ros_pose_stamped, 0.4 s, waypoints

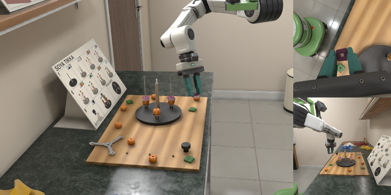R 571 81 946, -21 33 -92, 83 56 1, 27. Base. Camera 475 1347 1494, 20 -89 -41, -98 -20 -6
pose: {position: {x: 0.5708, y: 0.0809, z: 0.9457}, orientation: {x: -0.460, y: -0.865, z: -0.097, w: 0.175}}
gripper: {position: 0.0271}
base: {forward: 0.0000, left: 0.0000, turn_left: 0.000}

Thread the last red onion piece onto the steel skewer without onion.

pose: {position: {x: 0.6078, y: 0.0938, z: 1.0212}, orientation: {x: -0.331, y: -0.922, z: -0.069, w: 0.189}}
gripper: {position: 0.0244}
base: {forward: 0.0001, left: 0.0000, turn_left: 0.000}
